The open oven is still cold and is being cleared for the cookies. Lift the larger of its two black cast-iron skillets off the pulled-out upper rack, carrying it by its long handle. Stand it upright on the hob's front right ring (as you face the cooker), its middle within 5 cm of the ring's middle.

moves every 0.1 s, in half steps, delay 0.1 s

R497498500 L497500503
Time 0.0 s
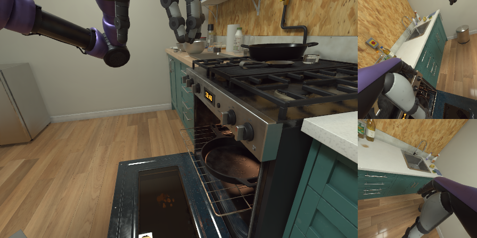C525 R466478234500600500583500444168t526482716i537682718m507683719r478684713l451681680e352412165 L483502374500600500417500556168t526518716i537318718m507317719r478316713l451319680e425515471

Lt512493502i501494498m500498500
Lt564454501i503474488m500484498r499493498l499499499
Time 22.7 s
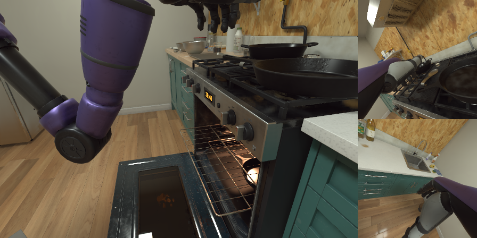C525 R466478234500600500583500444168t526481716i537682718m507683719r478684713l451681680e352412165 L535510404542586530449550430000t612333639i540359684m508353694r477363685l444380659e426568369

hold
hold
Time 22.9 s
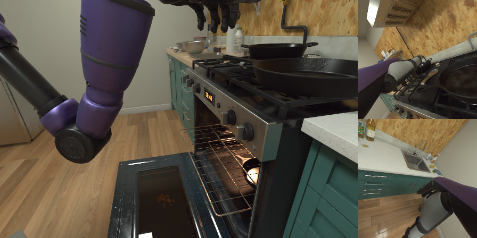C525 R466478234500600500583500444168t526481716i537682718m507683719r478684713l451681680e352412165 L535510404542586530449550430000t612333639i540359684m508353694r477363685l444380659e426568369

hold
hold
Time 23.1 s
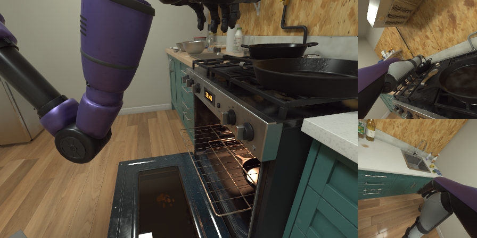C525 R466478234500600500583500444168t526481716i537682718m507683719r478684713l451681680e352412165 L535510404542586530449550430000t612333639i540359684m508353694r477363685l444380659e426568369

hold
hold
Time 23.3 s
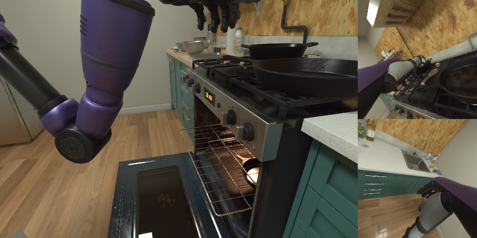C525 R466478234500600500583500444168t526481716i537682718m507683719r478684713l451681680e352412165 L535510404542586530449550430000t612333639i540359684m508353694r477363685l444380659e426568369

hold
hold
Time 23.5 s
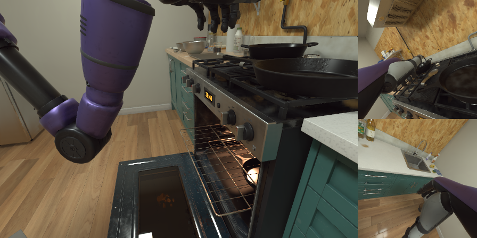C525 R466478234500600500583500444168t526481716i537682718m507683719r478684713l451681680e352412165 L535510404542586530449550430000t612333639i540359684m508353694r477363685l444380659e426568369

hold
hold
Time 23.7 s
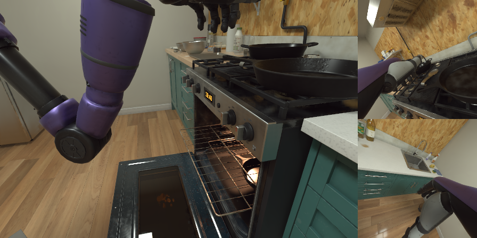C525 R466478234500600500583500444168t526481716i537682718m507683719r478684713l451681680e352412165 L535510404542586530449550430000t612333639i540359684m508353694r477363685l444380659e426568369

done
